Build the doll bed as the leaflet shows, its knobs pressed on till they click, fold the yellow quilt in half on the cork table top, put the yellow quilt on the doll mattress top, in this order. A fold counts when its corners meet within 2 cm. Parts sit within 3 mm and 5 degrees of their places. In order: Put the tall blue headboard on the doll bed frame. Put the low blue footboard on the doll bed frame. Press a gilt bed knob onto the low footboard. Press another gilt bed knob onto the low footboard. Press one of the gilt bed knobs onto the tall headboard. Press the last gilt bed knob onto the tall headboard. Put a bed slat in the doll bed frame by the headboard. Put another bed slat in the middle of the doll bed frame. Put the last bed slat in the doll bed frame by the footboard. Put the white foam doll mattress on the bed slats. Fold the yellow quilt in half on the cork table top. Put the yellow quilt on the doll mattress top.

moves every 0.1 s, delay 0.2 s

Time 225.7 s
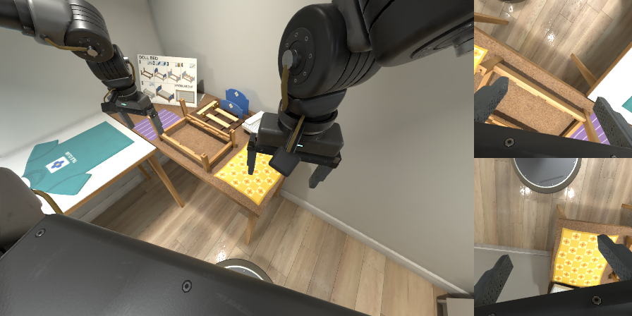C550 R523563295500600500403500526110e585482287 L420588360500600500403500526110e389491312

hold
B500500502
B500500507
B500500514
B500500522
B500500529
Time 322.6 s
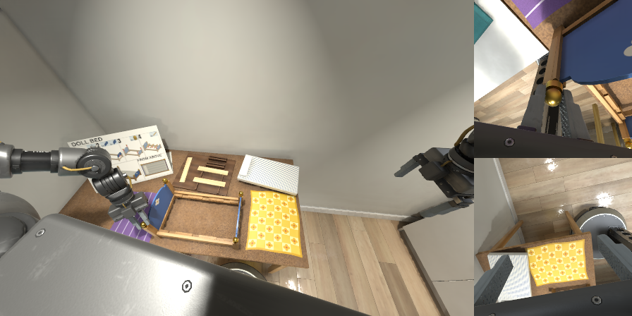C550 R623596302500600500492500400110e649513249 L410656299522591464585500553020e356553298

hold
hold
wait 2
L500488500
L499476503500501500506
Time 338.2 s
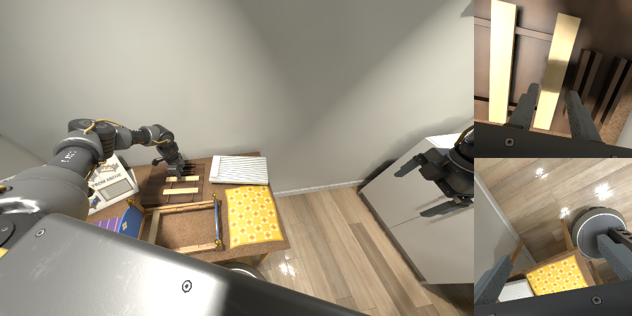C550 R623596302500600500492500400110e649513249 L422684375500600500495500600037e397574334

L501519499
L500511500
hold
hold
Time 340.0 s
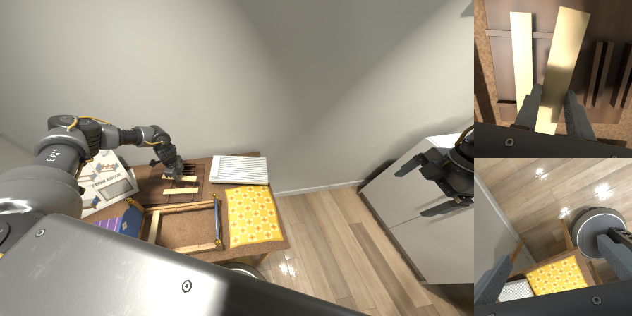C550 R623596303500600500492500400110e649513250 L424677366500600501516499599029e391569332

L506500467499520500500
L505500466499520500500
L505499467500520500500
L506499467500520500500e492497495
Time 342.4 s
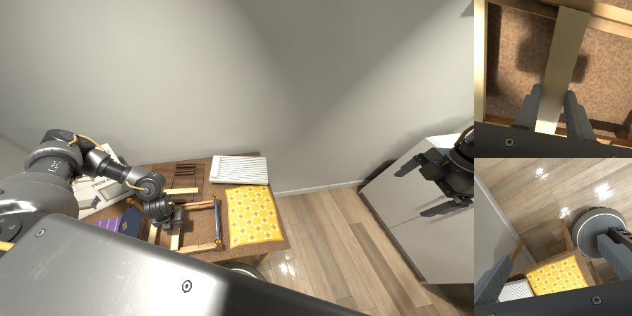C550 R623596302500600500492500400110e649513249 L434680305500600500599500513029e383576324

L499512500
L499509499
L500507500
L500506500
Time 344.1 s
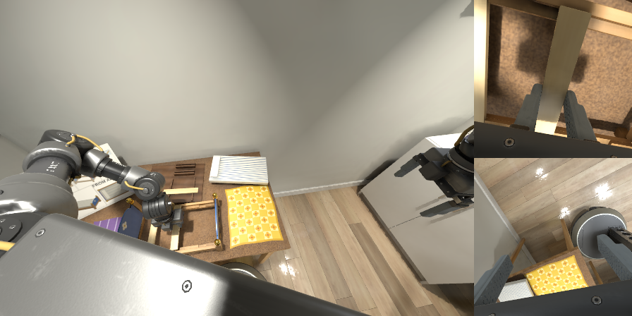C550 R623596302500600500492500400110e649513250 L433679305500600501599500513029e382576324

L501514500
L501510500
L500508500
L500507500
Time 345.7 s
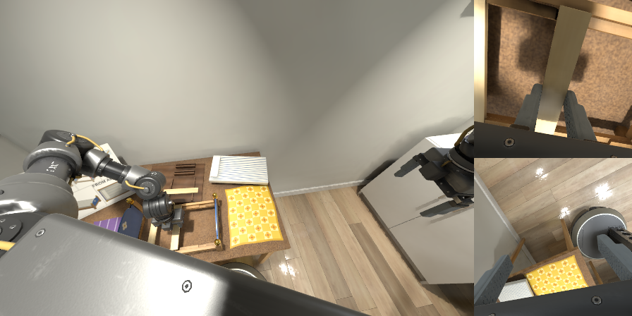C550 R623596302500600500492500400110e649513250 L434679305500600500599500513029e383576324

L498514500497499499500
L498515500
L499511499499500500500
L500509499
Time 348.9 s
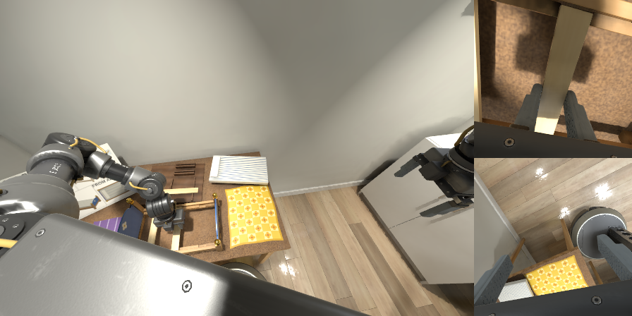C550 R623596302500600500492500400110e649513249 L433684305501600494599500513029e383577323

L500496500
hold
hold
hold
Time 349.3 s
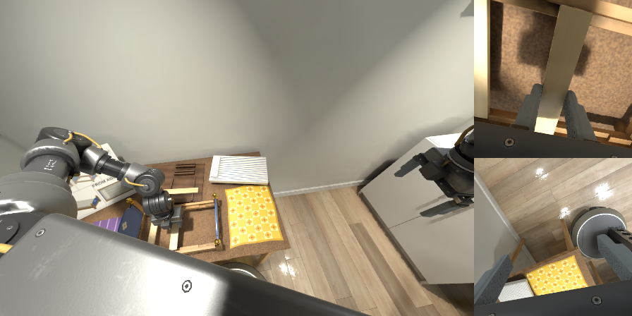C550 R623596302500600500492500400110e649513250 L433678305501600494599500513029e382574324

L501508501499500499500
L501516502
L501517502
L501513501
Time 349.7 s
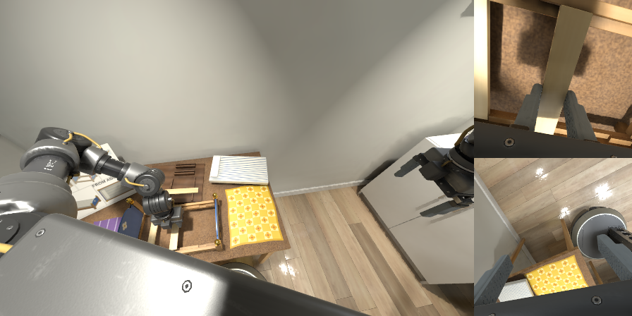C550 R623596302500600500492500400110e649513249 L433679305501600493599500513029e382574324

L500510500
L500508500
L500504500
hold
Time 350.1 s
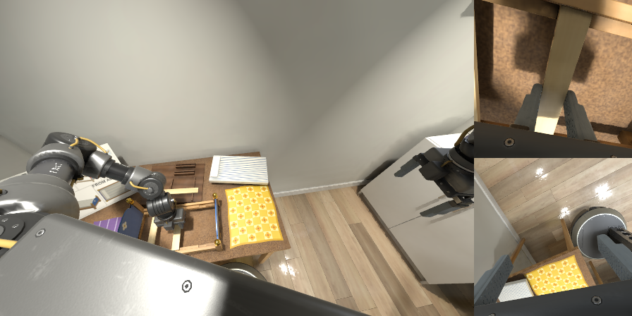C550 R623596302500600500492500400110e649513249 L434685306501600493599500513029e383578323

hold
L500501500500500500515
hold
hold
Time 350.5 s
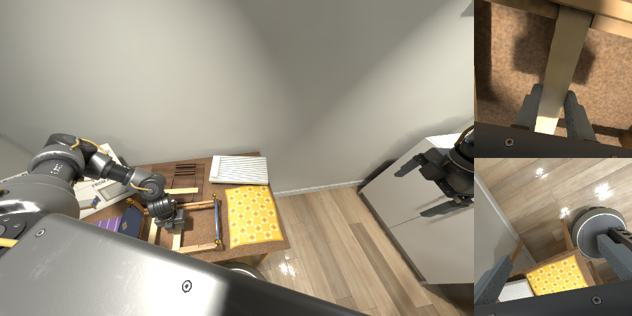C550 R623596302500600500492500400110e649513249 L434686306502600493599499513029e383579323

hold
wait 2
L499486503500498500500
L498475507500494501497
L498477514500488501500
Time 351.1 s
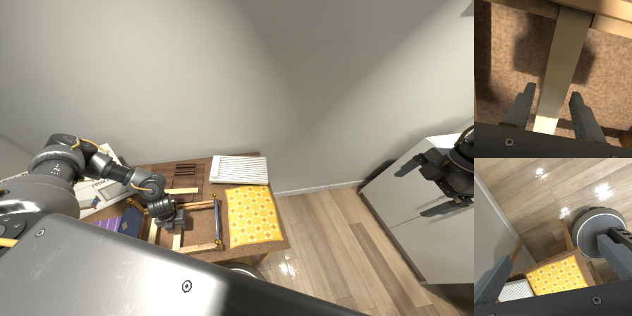C550 R623596302500600500492500400110e649513249 L434687306502600493599499513044e384579323

L497488518500484501500
L496495521500481501500e497491501
L495497522501481501500e498491502
L495498522501481501500
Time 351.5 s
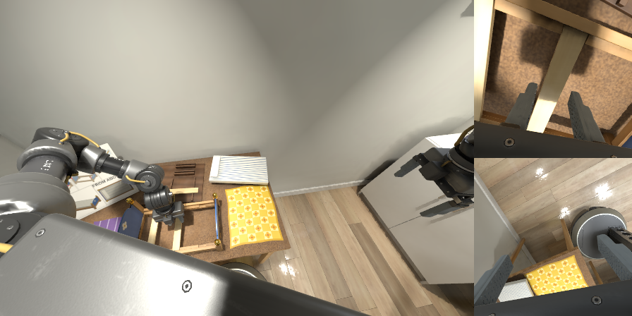C550 R623596302500600500492500400110e649513250 L433679311502600494596500528041e381573323

L496498523501480501500
L496498522500481501500
L495498522501481501500
L496498522501481501500
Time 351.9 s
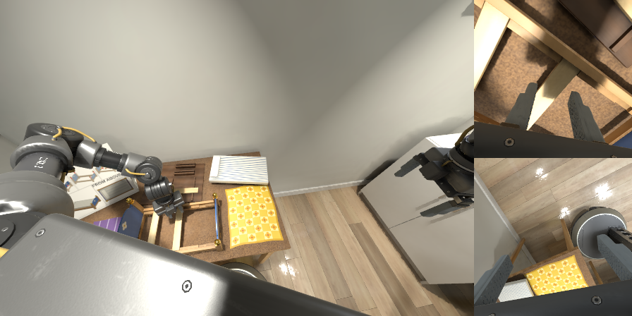C550 R623596302500600500492500400110e649513249 L431677320502600495584501553041e380570324

L496498522501481500500
L496498522501481500500
L495498522501481501500
L496498522500481501500
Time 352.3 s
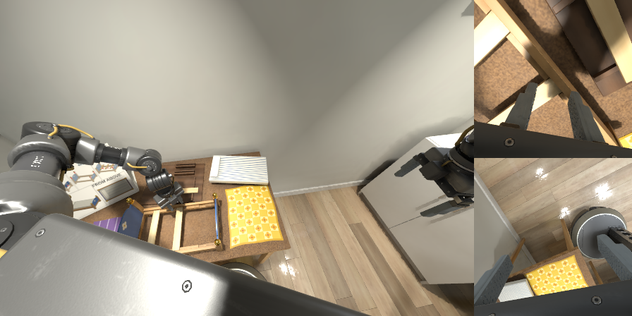C550 R623596302500600500492500400110e649513249 L429677329502600496567501574041e380569324

L496498522500481501500
L495498522501481501500e504496504
L495498522501480501500
L495497523501480501500
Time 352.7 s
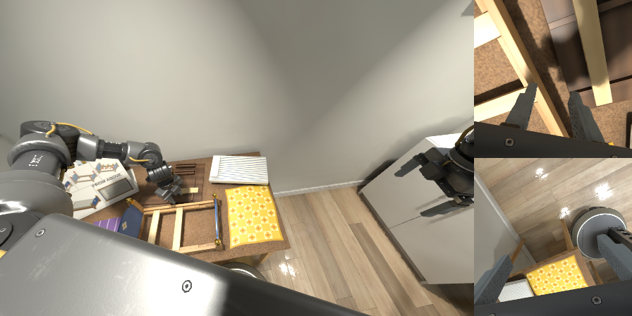C550 R623596302500600500492500400110e649513249 L427676338502600497544501590041e380568324

L496498522501481501500
L496498522501481501500
L496499520501482501500
L497503517501486501500
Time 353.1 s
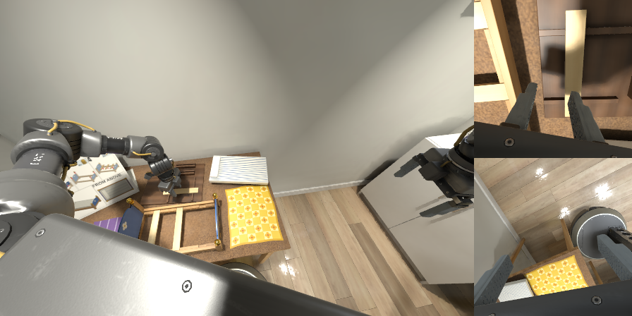C550 R623597302500600500492500400110e649513249 L426675347501600499520501598041e382568326

L497507511500490501500
L499506506500495500500
hold
L500500500
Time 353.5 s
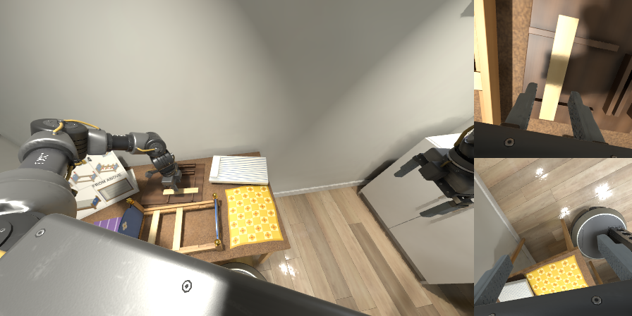C550 R623597302500600500492500400110e649513249 L424677355500600500496500600041e384569327

hold
hold
L500512500
L500524500
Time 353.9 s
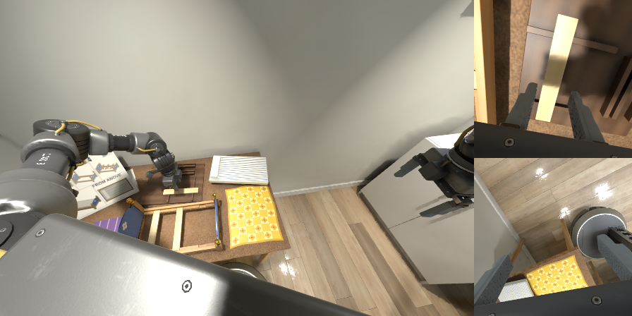C550 R623597302500600500492500400110e649513249 L424677355500600500494500600041e385569327

L500530500
L500526501
L500523500501499500500
L500518499e508509502
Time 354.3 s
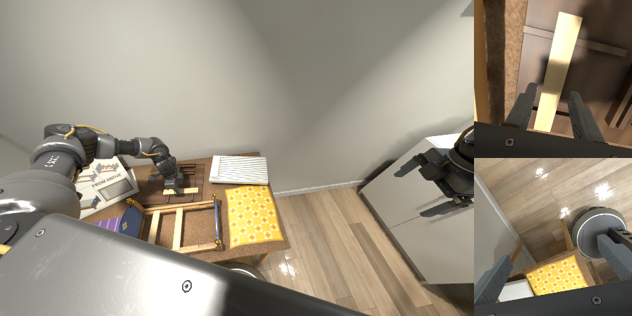C550 R623597302500600500492500400110e649513249 L424685355500600500494500600041e387574328

L500510499e505504502
L500503500
hold
L500500500500500500460
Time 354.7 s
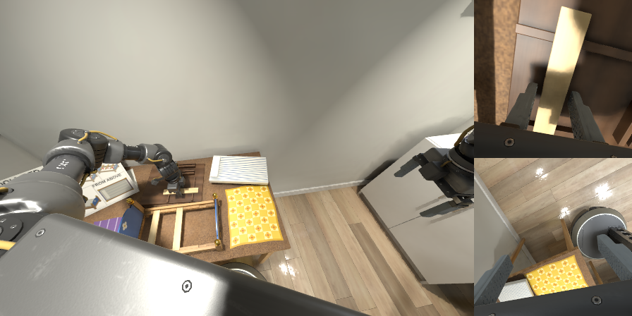C550 R623596302500600500492500400110e649513249 L424693355500600500493500600041e390578328

hold
hold
hold
hold
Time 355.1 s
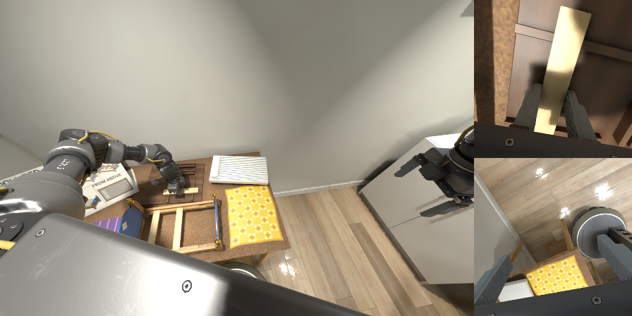C550 R623596302500600500492500400110e649513249 L424693355500600501493499600029e391578328

hold
L500483500500501500500
L501467498500502500500
L506461492500508500500
L513468484499514500500
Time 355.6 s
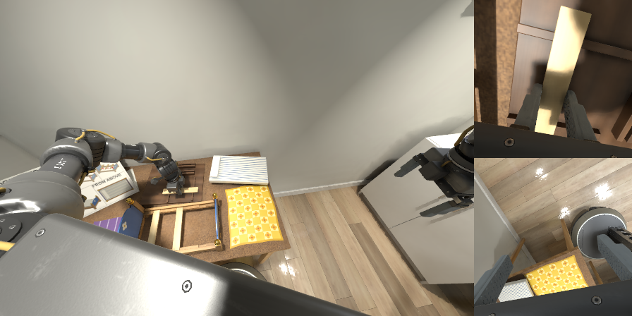C550 R623596302500600500492500400110e649513249 L424688355500600501494499600029e390577328

L516480480499518500500
L517491478500520500500
L517497478500520500500
L517499478500520500500
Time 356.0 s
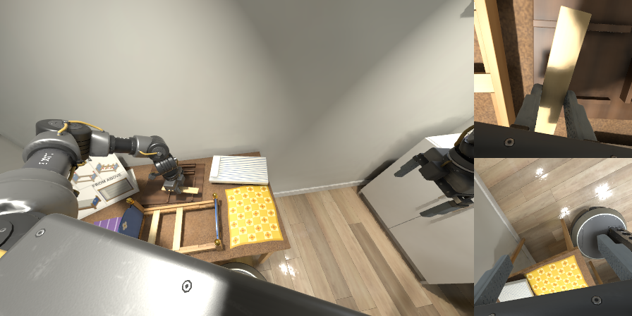C550 R623596303500600500492500400110e649513250 L429677349500600501515499599029e385570328

L517500478499520500500e509501506
L517500478499520500500e510500507
L518499479500520500500
L517499479500520500500
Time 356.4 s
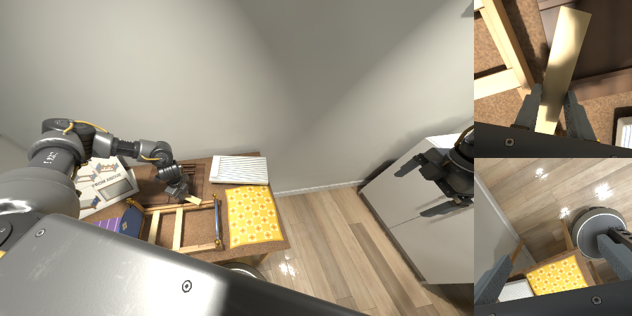C550 R623596302500600500492500400110e649513249 L436677340500600500543500591029e387570329

L518499478500520500500
L517499478500520500500
L517499478500520500500
L517499479500520500500
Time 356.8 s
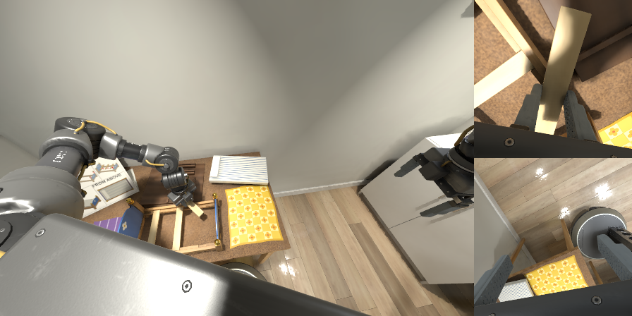C550 R623596302500600500492500400110e649513249 L444676331500600500567499575029e392571331

L518499478500520500500
L517499478500520500500
L517500478500520500500e522505509
L517500478499520500500
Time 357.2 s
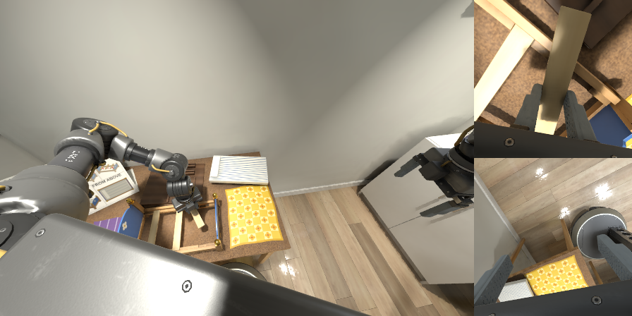C550 R623596302500600500492500400110e649513249 L451676322501600501585499552029e398574334

L518499479499520500500
L517501480500519500500
L513508484500515500500
L508515489500510500500
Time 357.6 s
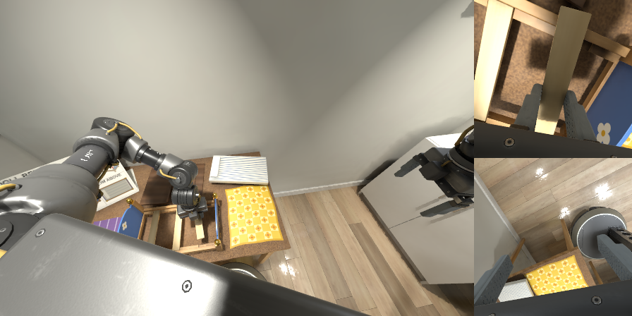C550 R623596302500600500492500400110e649513249 L458676313501600500597500526029e407576337

L503512495
L501505498
L500500500500500500500
hold
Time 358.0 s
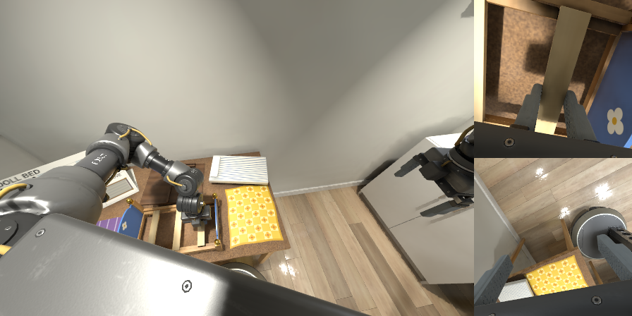C550 R623596302500600500492500400110e649513249 L461680309500600500599500514029e413581337

hold
L500506500
L500512500
L500512499
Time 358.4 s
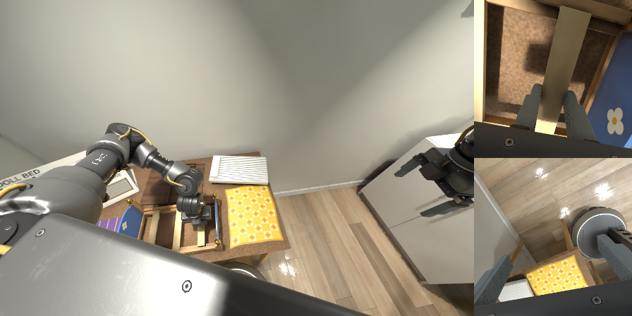C550 R623596302500600500492500400110e649513249 L461680309500600500599500513029e413581338

L500509500501500500500
L500507500
L500506499
hold
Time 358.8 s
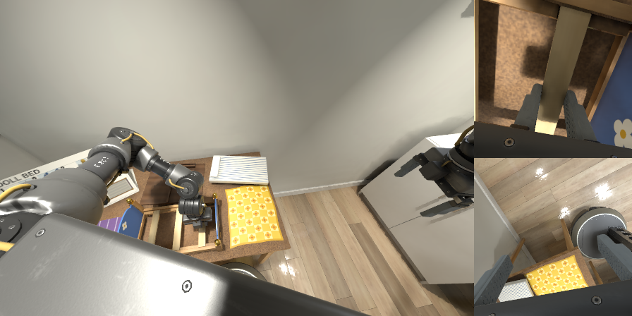C550 R623596302500600500492500400110e649513249 L461685309500600500599500513029e413584336

L500501500
hold
hold
L500500500500500500515
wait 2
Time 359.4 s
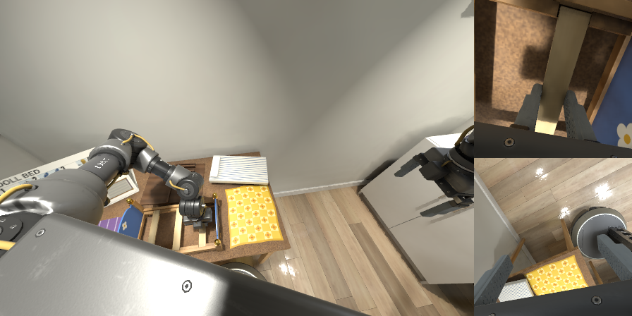C550 R623596302500600500492500400110e649513249 L461686309500600500599500514029e413586336

hold
hold
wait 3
L500484500
L500466500
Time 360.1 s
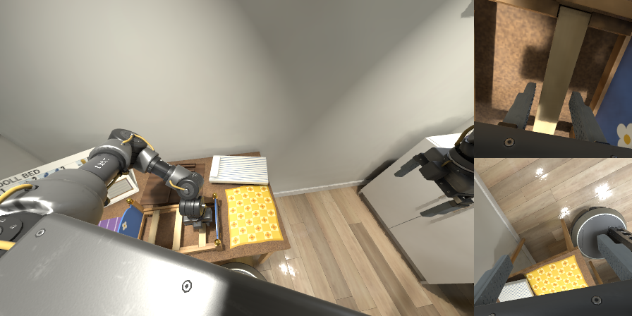C550 R623596302500600500492500400110e649513249 L461686309500600500599500514044e413586336

L500452503e504465515
L501449508500500500518
L503453522500502501500
L504463536500503501500
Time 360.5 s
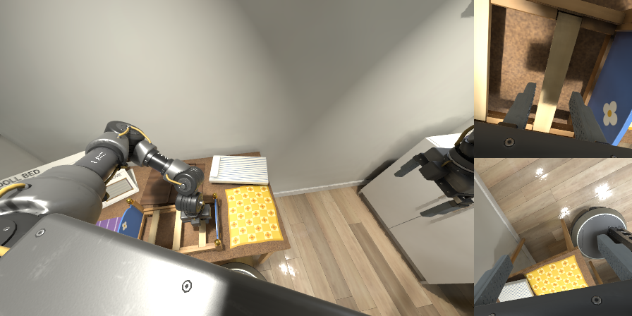C550 R623596302500600500492500400110e649513249 L461674309501600500599499513044e414578339

L505479548499503500500
L505491555499503500500
L505498558500503500500e498485502
L506499557500504500500
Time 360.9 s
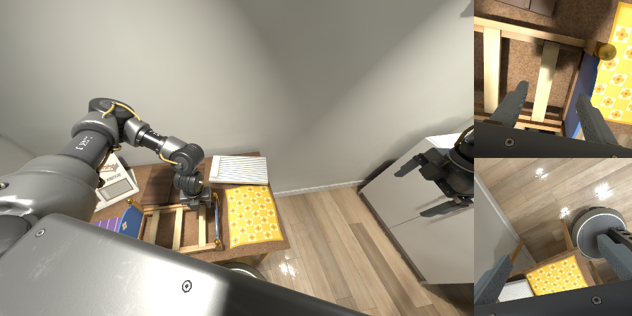C550 R623597302500600500492500400110e649513250 L462659322500600500599500510062e411563343

L507499557500504500500
L507500556501504500500
L506500556501504500500
L506500557501504500500
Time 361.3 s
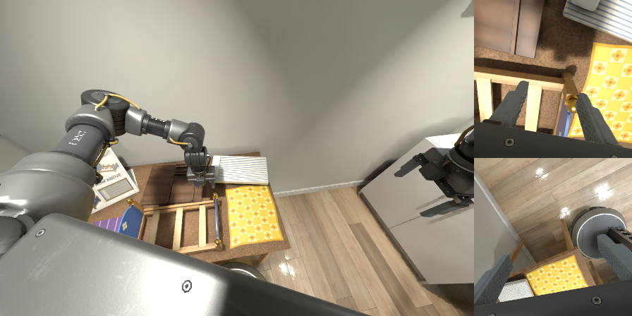C550 R623596302500600500492500400110e649513249 L465659346500600499600500505062e413558344

L506499558501503500500
L506501556501503500500e532498506
L506507550500503500500
L505515540501503500500
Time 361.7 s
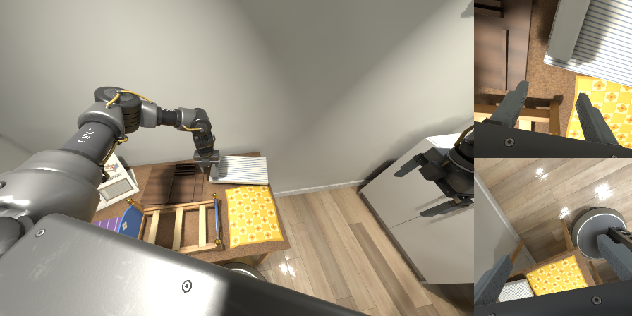C550 R623596302500600500492500400110e649513249 L468659370500600500600500499062e422558346

L502523524
L500525511
L499518502
hold
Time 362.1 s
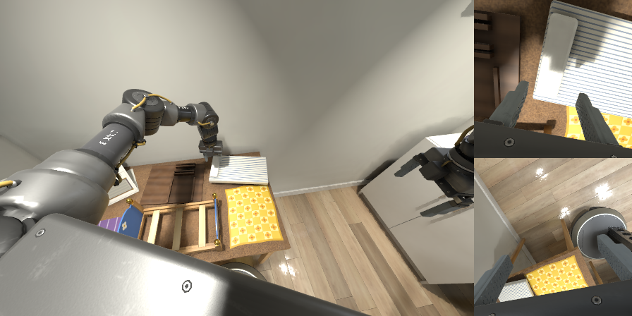C550 R623596302500600500492500400110e648513249 L469664386500600500600500496062e435562347

L500501499
L501500499500500500500
hold
L500500500
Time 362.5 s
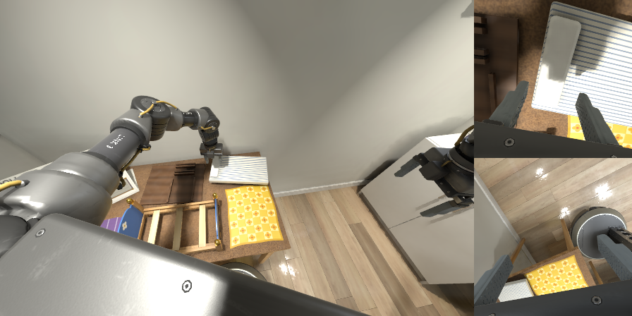C550 R623596302500600500492500400110e649513249 L470668387500600500600500496062e437565346

L499506503
L499518507
L499526509
L499528509
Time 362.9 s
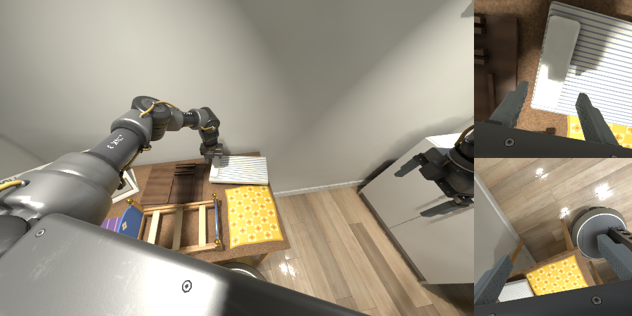C550 R623596302500600500492500400110e649513249 L469669387500600500600500496062e438566346

L499525507
L500522502
L500515500
hold
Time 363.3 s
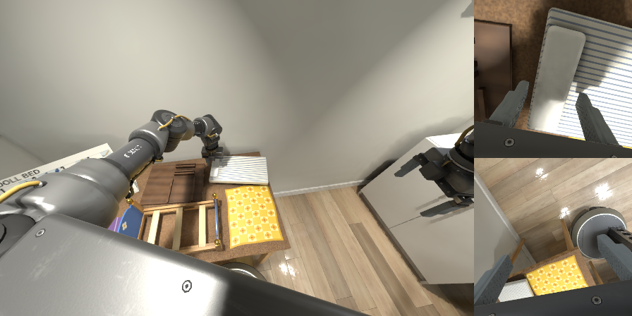C550 R623596302500600500492500400110e649513249 L469680391500600499600500496062e448576343

hold
L500500501
L500500501500500500497
L500500500500500500497
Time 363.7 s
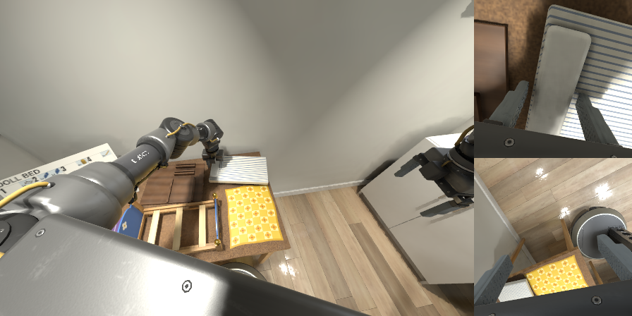C550 R623596302500600500492500400110e649513249 L469684391500600500600500496062e451580341

L500500500
L500500500500500500497
hold
L500500500500500500497
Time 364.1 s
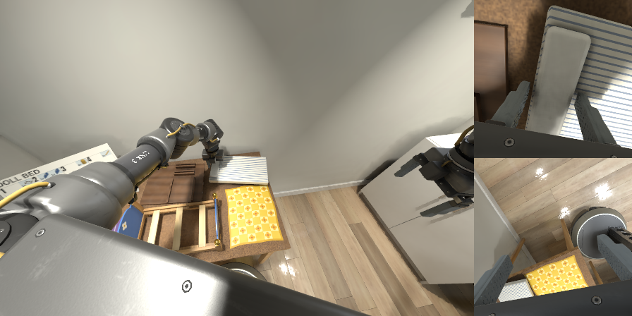C550 R623596302500600500492500400110e649513249 L469684391500600500600500496059e451580341

hold
L500500500500500500497
hold
L499500500500500500497
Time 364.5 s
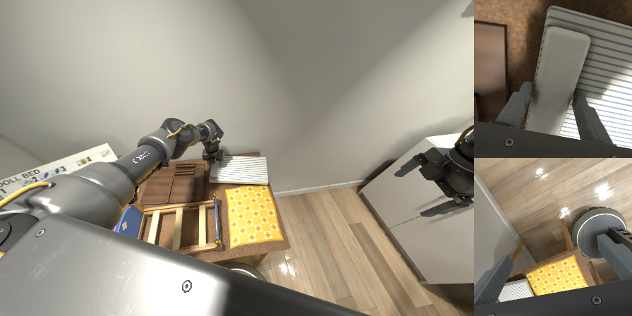C550 R623596302500600500492500400110e649513249 L469684391500600500600500496053e452580341

hold
L499499500500500500497
L500499499
L500500500500500500497
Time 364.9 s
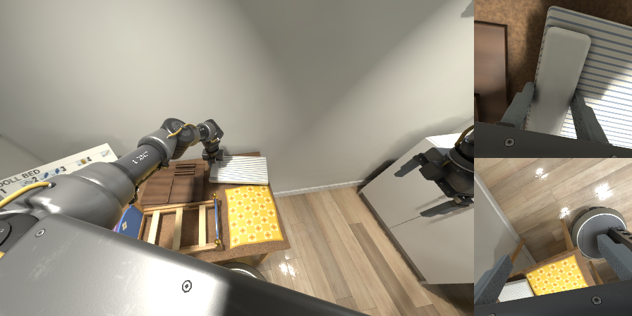C550 R623596302500600500492500400110e649513249 L469684391500600500600500496047e452580341

L500500500
L500500500500500500497
L500499500500500500497
L500500500500500500497
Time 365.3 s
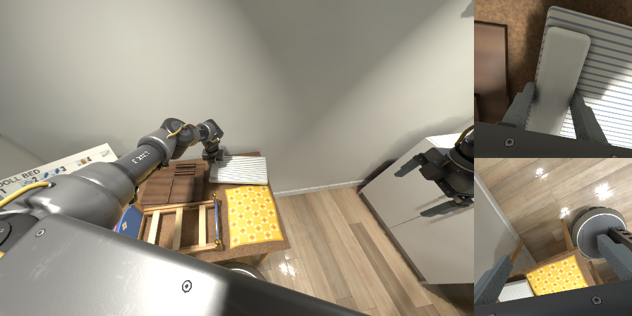C550 R623596302500600500492500400110e649513249 L469684391500600500600500496045e452580341

L500500500500500500497
L500500500500500500497
L500499499500500500497
L500499499500500500497
L500500500500500500497
L500500500500500500497
L500498500500500500497
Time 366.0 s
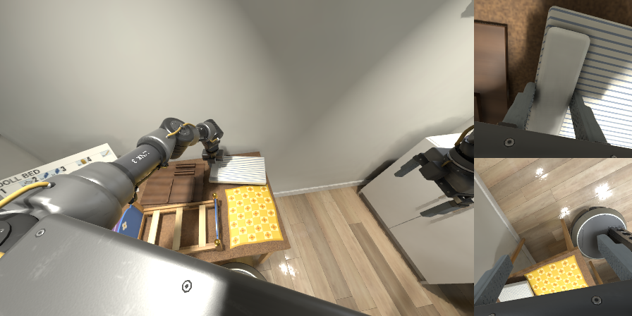C550 R623596302500600500492500400110e649513249 L469684391500600500600500495044e451580341

L500491500500500500497
L500482498500500500497
L501475493500500500497
L502469487500500499497
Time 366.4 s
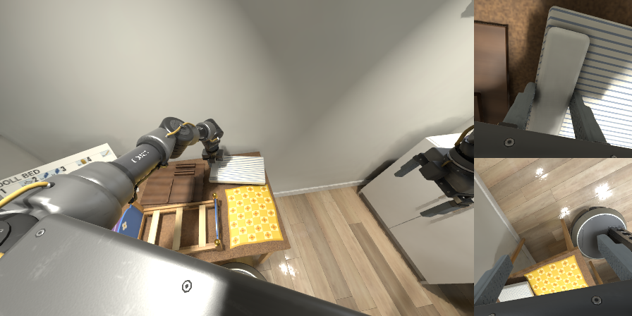C550 R623596302500600500492500400110e649513249 L469683391500600500600500495043e450579342

L503463479500500499497
L503457474500500499497
L503454470500500499497e464464504
L501457468499501499497e469466501
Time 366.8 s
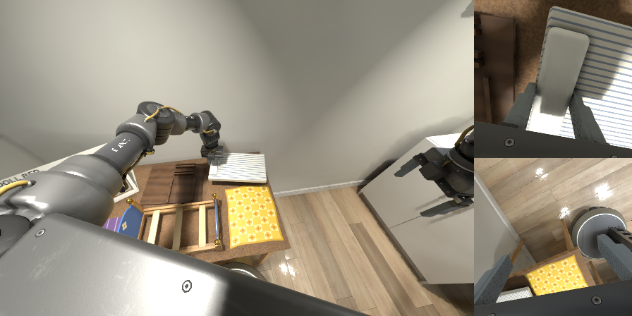C550 R623596302500600500492500400110e649513249 L470671386500600500600500495043e438567346

L493464463499503500497
L485473460499504500497
L482484465499504500497
L484492474498504499497
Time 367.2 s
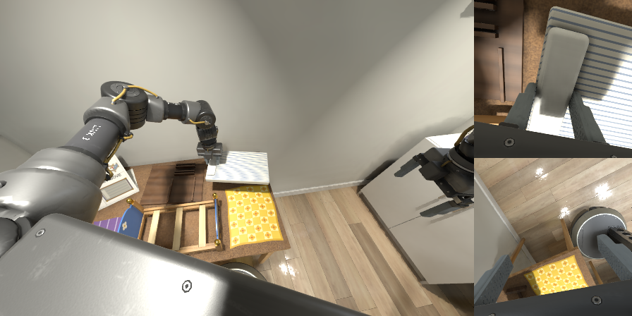C550 R623596302500600500492500400110e649513249 L470655375500600501600500494042e423554347

L490498485498503499497
L497500494499501500497
L500500499499500500497
L501500500499500500497
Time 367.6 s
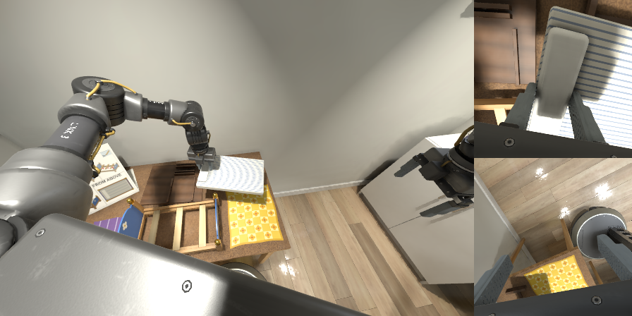C550 R623596302500600500492500400110e649513250 L464649362500600500599500488042e413551345

L500499500500500499497
L500499499500500499497
L499500499500500499497
L500500500500500499497 B500500504
